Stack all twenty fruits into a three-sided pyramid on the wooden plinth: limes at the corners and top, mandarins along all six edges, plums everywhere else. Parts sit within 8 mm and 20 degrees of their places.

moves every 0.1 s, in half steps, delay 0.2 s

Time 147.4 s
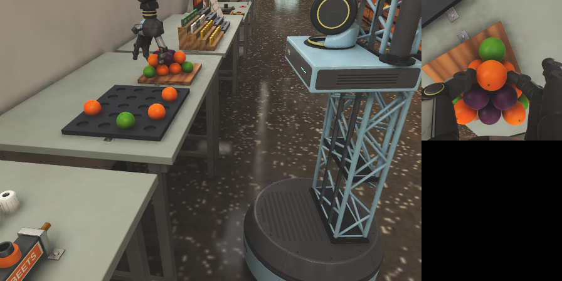C530 R437600609500600500423500564056t500459676i530599675m500538678r470599675e510457557

R500492500t500493500i500515491r500514491
R500476500t500496500i500516490r500519487
R504456493t500499500i500514490r500516489
R508436481r500512491
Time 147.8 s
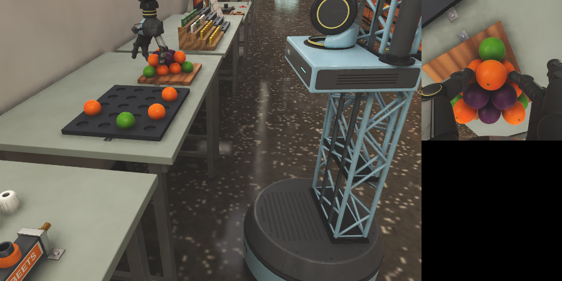C530 R437599609500600500423500564067t500453676i530610669m500544678r470608669e510457557

R515436454i500508493
R524448420i500508493r500503497
R534472393i500505496
R537492384i500505496r500502498
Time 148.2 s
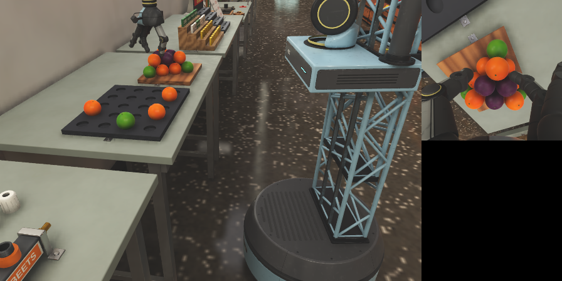C530 R440586600499600500423500564068t500453676i530621661m500544678r470623658e518447550

R539506383i500502498r500504496
R539514380
R539518380i500502498
R539520383
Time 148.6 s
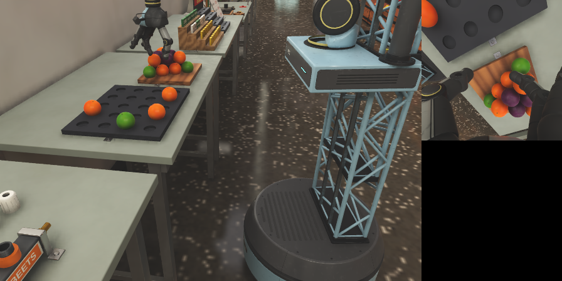C530 R446586579499600500423499564068t500453676i530623659m500544678r470622659e523440540

R538520385r500503497
R538522385
R535524392
R531528408r500505496
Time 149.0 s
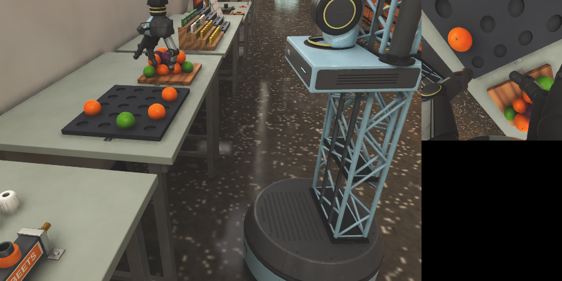C530 R455590551499600500423499564068t500453676i530622659m500544678r470622660e528434526

R522528433
R514528456r500503497
R508522477
R502512492
